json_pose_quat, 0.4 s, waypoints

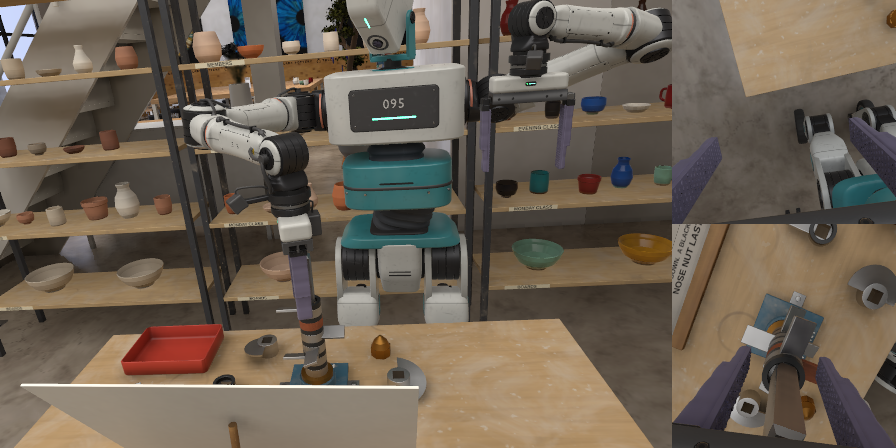R 539 -162 192, 0 0 -100, -95 -32 0, 66. L 300 249 358, 0 0 -100, 0 -100 0, 128. Base. Camera 1204 22 587, -92 -16 -35, -14 99 -8
{"right": {"position": [0.539, -0.162, 0.192], "rotation": [0.001, 0.811, -0.585, 0.001], "gripper": 0.066}, "left": {"position": [0.300, 0.249, 0.358], "rotation": [0.000, -1.000, 0.000, -0.001], "gripper": 0.128}, "base": [0.000, 0.000, 0.000]}

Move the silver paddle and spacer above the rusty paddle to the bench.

{"right": {"position": [0.535, -0.151, 0.183], "rotation": [0.000, 0.812, -0.584, 0.001], "gripper": 0.030}}
